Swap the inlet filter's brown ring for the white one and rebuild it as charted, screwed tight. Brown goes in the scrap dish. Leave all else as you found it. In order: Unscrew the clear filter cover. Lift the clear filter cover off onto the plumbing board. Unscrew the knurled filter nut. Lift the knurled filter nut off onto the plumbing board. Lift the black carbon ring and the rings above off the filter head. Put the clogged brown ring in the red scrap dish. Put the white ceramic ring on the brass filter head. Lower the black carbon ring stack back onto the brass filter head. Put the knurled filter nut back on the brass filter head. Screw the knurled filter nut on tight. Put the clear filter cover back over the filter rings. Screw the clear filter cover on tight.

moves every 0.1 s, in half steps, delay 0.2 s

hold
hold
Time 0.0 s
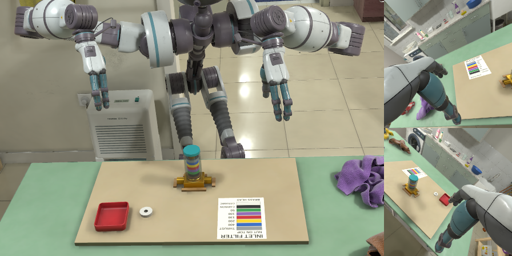C533 R409703624500600501520501402119t521486652i530630654m506630655e329678733 L544708600500600500481500598119t522514652i530370654m506370654e622700691

Li501500500m501500500
Li503500500m502500500
Li503500500m503500500
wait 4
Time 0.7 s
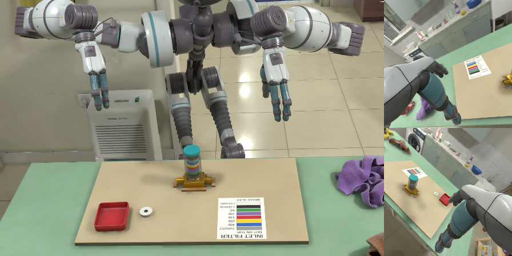C533 R409703624500600501520501402119t521486652i530630654m506630655e329678733 L544708600500600500481500598119t522514652i533371654m509370654e622700691

hold
Ri499500500m500498500
Ri497500500m500476498
Ri494500500m501446482
Ri493500499m502435454
Rm502454449
Rm502481465
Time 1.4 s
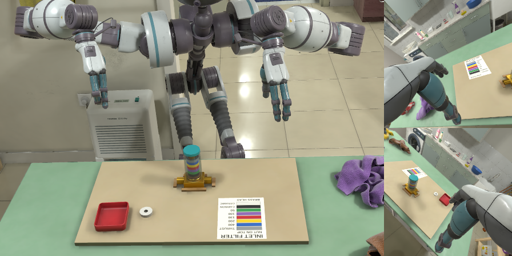C533 R409703624500600501520501402101t521486652i525629653m506586643e329678733 L544708600500600500481500598119t522514652i533371654m509370654e622700691

hold
Rm500498492
Rm500500494 Li501501501
Rm500500496 L495502498500510500500t500497501i501506501m500504500
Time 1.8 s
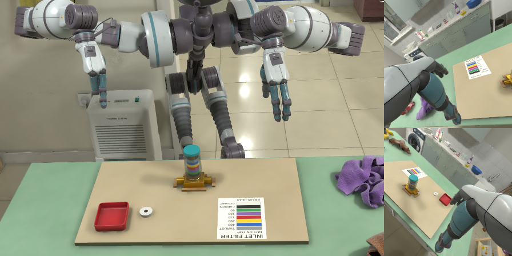C533 R409703624500600501520501402083t521486652i522626654m508554598e329678733 L544708600500600500481500598119t522514652i533371654m509370654e622700691

L486504498500524500500t500493501i500510501m500507500
L479508497500536500500t500490501i500510500m500510500
L473510495500540500500t500490500i500506498m500510500
L463512493500540500500t500490500i500506499m500511500
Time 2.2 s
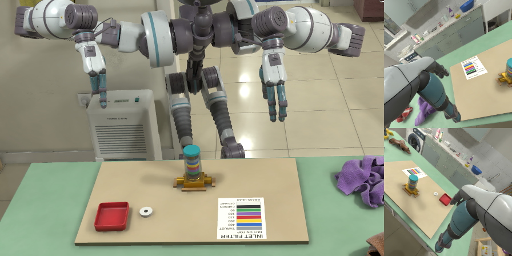C533 R409703624500600501520501402083t521486652i522626654m508554593e329678733 L542709599500600500492500600110t522508653i533380656m509375654e622702691

L454514491501538502500t500490500i500507500m500511500
L447516492501538502500t500489500i500509500m500511500e483518484
L447518490500538500500t500495500i500505500m500505500e481516483
L442520490500540500500t500496500i500504500m500505500e474516477
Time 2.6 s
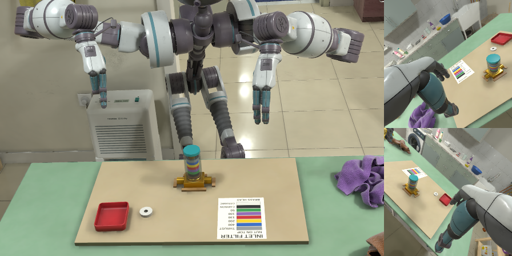C533 R409703624500600501520501402083t521486652i522626654m508554593e329678733 L534711598500600500520500598085t522495653i533389655m509390654e621706689

L439520489501540502500t499500500i500501500m500501500e468518473
L437522488501538502500t500486500i500507500m500507499e465520472
L437520488499538503500t500499500i500501500m500502500e462518471
L438522490498538501500t500496500i500503500m500503500
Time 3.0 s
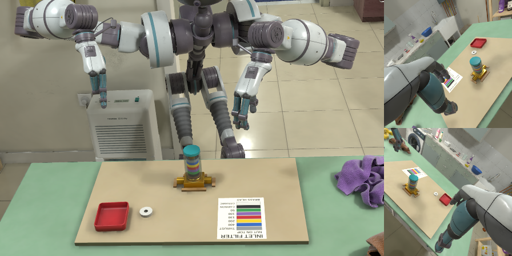C533 R409703624500600501520501402083t521486652i522626654m508554593e329678732 L522715595500600501547499588075t521490653i533394655m509395654e615709685

L439520489500538500500t500504500i500499500m500498501
L438518490500540500500m500499500
L437520488501540502500t500502500
L437522488501538502500
